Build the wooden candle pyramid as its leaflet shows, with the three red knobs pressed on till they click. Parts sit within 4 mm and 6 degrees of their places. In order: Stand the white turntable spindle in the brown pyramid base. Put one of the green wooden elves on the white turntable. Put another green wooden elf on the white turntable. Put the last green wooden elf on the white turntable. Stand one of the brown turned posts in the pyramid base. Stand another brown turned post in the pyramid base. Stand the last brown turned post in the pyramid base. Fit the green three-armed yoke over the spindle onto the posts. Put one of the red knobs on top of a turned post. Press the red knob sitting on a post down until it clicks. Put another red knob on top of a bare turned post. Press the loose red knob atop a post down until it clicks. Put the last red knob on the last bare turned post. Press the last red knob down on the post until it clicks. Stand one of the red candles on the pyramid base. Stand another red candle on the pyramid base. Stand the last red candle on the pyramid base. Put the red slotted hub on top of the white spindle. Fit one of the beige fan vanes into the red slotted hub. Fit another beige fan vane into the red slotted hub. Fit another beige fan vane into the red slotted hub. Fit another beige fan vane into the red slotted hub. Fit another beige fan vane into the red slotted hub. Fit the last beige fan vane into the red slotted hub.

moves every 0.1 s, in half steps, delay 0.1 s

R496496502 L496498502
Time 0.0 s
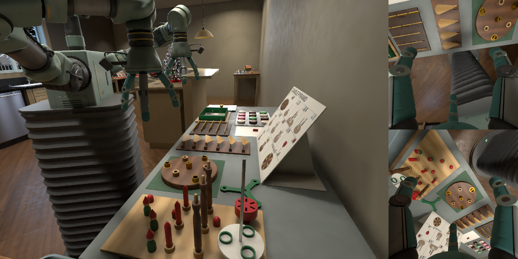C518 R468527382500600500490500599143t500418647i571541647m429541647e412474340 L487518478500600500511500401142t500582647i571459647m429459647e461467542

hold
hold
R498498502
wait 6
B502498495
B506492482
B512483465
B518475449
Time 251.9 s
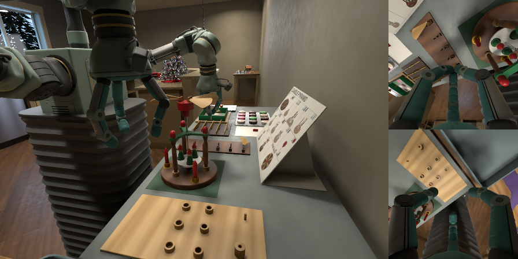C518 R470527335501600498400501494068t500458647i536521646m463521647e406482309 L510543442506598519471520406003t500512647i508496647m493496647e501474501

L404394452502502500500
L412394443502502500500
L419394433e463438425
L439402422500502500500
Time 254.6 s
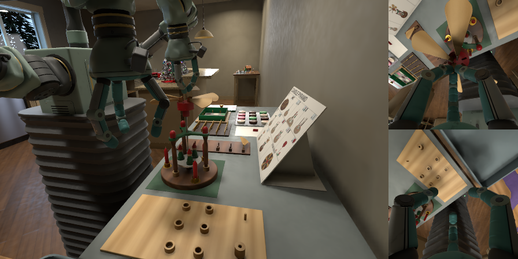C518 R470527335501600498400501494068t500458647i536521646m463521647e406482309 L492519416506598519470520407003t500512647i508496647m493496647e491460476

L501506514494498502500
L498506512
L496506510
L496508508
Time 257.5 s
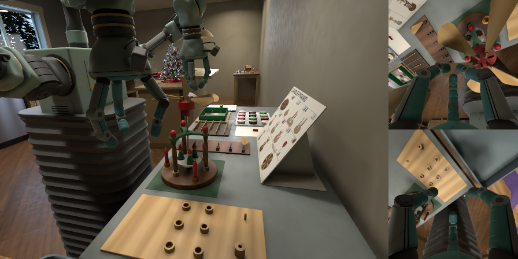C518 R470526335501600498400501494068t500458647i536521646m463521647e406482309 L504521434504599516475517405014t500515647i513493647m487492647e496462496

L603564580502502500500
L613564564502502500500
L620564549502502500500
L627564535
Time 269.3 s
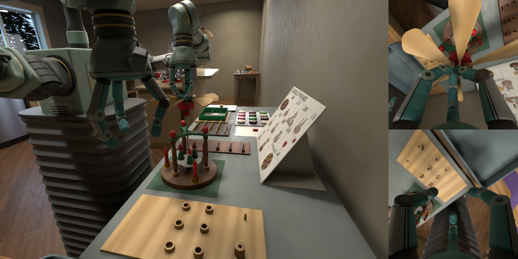C518 R470527335501600498400501494068t500458647i536521646m463521647e406482309 L491526414496598483523518596002t500511646i508496646m493496647e505492488

L498498500502500498500t500504502i491500496
L498498496504500498500
L496498492
L496500492506500500500
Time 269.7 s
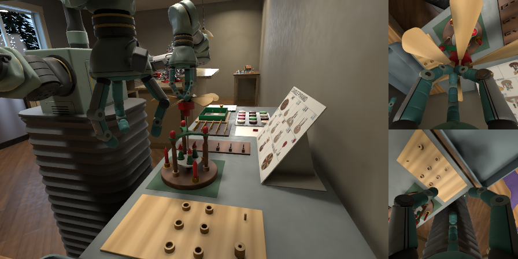C518 R470527335501600498400501494068t500458647i536521646m463521647e406482309 L491526413497599484523516596003t500512646i508497646m493496646e505491487

L496500492
L496500494506498498500
hold
hold
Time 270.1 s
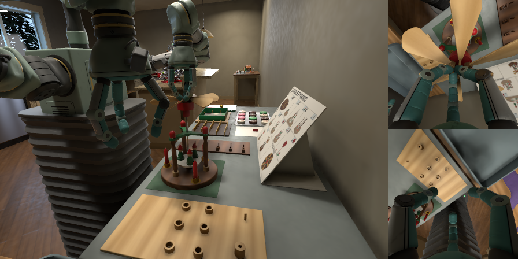C518 R470527335501600498400501494068t500458647i536521646m463521647e406482309 L491526412497599487523513596003t500512647i508497646m493496646e504489485

L498498502500500500500
hold
hold
hold
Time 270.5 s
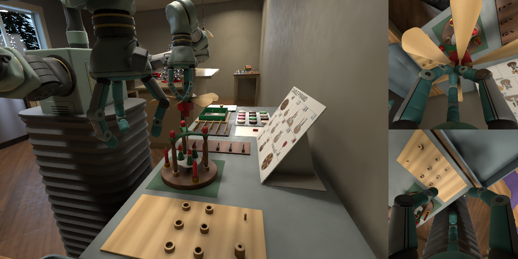C518 R470527335501600498400501494068t500458647i536521646m463521647e406482309 L490526411498599488523513597003t500512647i508497646m493496646e504489484

L498498502498498500500
L500498502498496500500
L500498502500494500500
L500500502500494500500
L498500502500494500500
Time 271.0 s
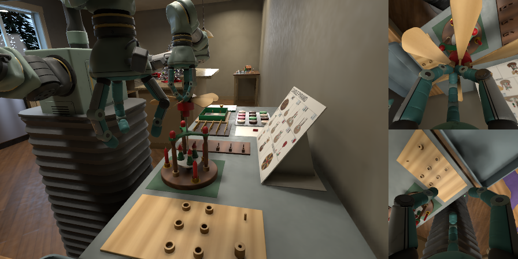C518 R470527335501600498400501494068t500458647i536521646m463521647e406482309 L491526411498599487521513597003t500512647i508497646m493496646e504489484

hold
hold
hold
hold
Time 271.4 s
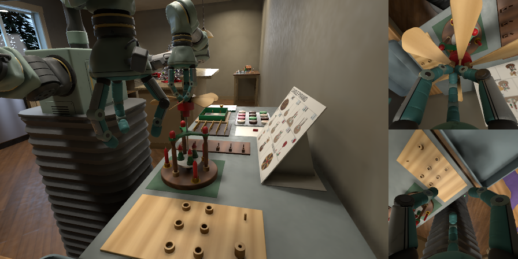C518 R470527335501600498400501494068t500458647i536521646m463521647e406482309 L491526411498599487519513597003t500512647i508497646m493496646e504489484

Lt500504500i505497500m495497500
Lt500505500
Lt500507500
Lt500506501i504497500m496497500
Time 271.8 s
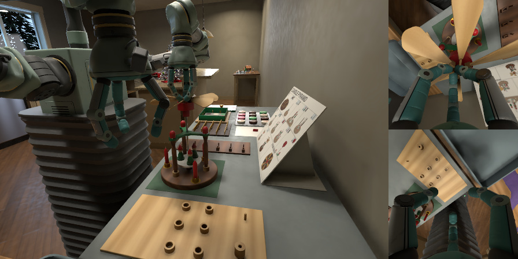C518 R470527335501600498400501494068t500458647i536521646m463521647e406482309 L491526411498599487519513597010t500515646i512495646m490494646e504490484

Lt500501500m496497500
Lt500497500i501500500m498499500
Lt500493500i499501500
Lt500496500i499500500
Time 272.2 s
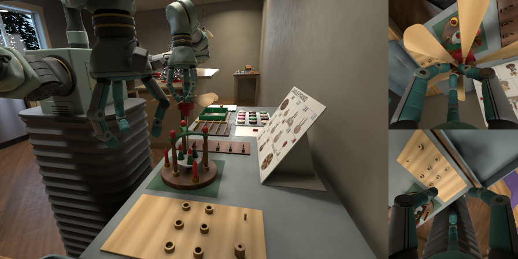C518 R470527335501600498400501494068t500458647i536521646m463521647e406482309 L491526411498599487519513597016t500516647i515493646m487492646e504490484

hold
hold
L498494504
L498486504
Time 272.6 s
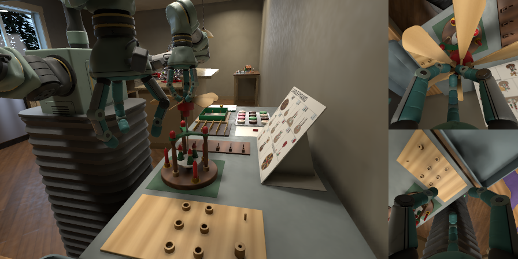C518 R470527335501600498400501494068t500458647i536521646m463521647e406482309 L491526411498599487519513597013t500513647i514493646m487492646e504490484

L498476504
L498466502i500499500
L498464502
L498470502
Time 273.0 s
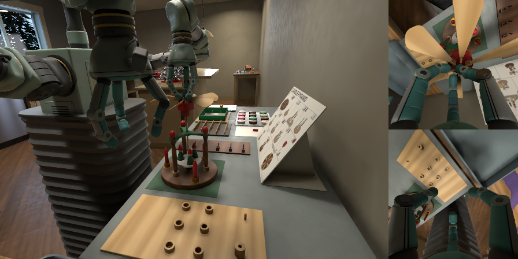C518 R470527335501600498400501494068t500458647i536521646m463521647e406482309 L491523411498599487519513597013t500513647i514493646m487492646e503487484

hold
hold
hold
hold
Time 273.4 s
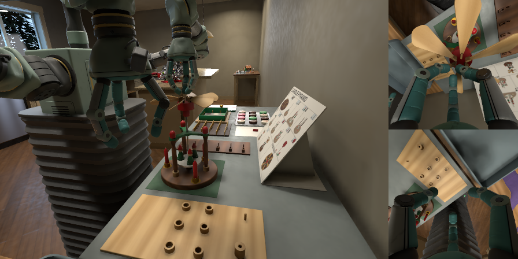C518 R470527335501600498400501494068t500458647i536521646m463521647e406482309 L491520411498599487519513597013t500513647i514492646m487492646e503485484

L501490518t500506500i503498500m497498500
L505480534t500510500i506496500m494496500
L512470564
L517466587
L522466609
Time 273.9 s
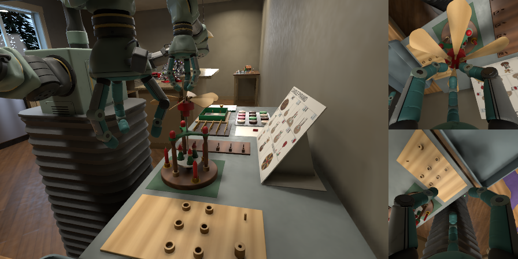C518 R470527335501600498400501494068t500458647i536521646m463521647e406482309 L492517418498599487519513597028t500523647i519489646m481489646e504483491

L525466623
L527466629
L527466631
L527466633
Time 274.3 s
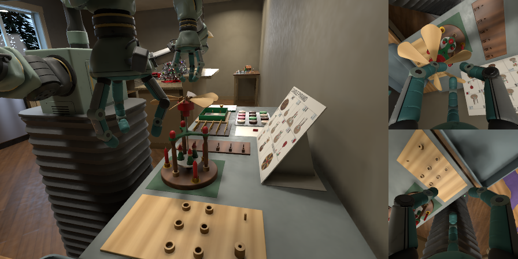C518 R470526335501600498400501494068t500458647i536521646m463521647e406482309 L497512437498599487519513597029t500523647i519488646m481488646e503481510

L527466633
L527468629
L525474621
L520484603
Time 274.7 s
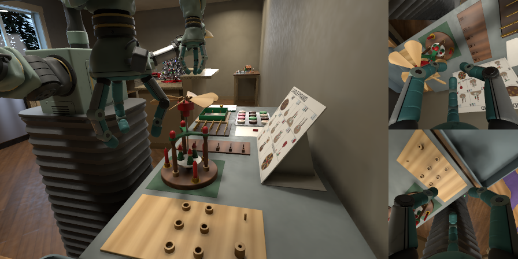C518 R470526335501600498400501494068t500458647i536521646m463521647e406482309 L501507457498599487519513597029t500523647i519488646m481488646e498478529

L515492581
L508498552
hold
hold
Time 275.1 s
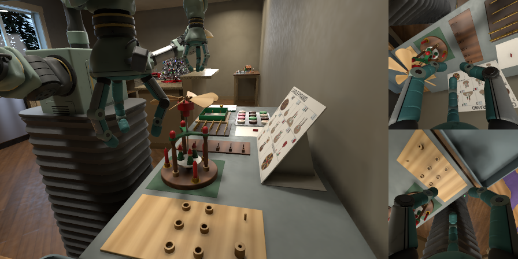C518 R470526336501600498400501494068t500458647i536521646m463521647e406482309 L503507467498599487519513597029t500523647i519488646m481488646e494478538

hold
hold
hold
hold
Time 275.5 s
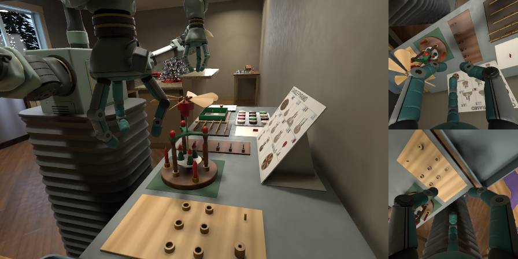C518 R470527335501600498400501494068t500458647i536521646m463521647e406482309 L503507468498599487519513597029t500523647i519488646m481488646e494478538

hold
hold
hold
hold
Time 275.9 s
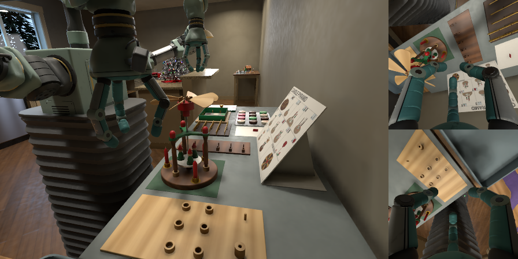C518 R470526335501600498400501494068t500458647i536521646m463521647e406482309 L503507468498599487519513597029t500523647i519488646m481488646e494478538

hold
hold
hold
hold
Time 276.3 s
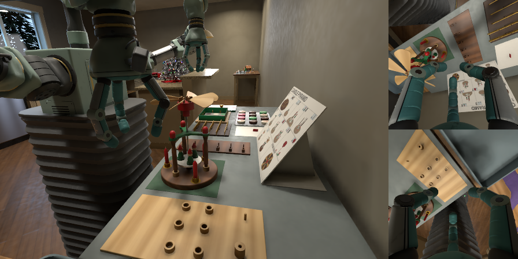C518 R470527335501600498400501494068t500458647i536521646m463521647e406482309 L503507468498599487519513597029t500523647i519488646m481488646e494478538

done
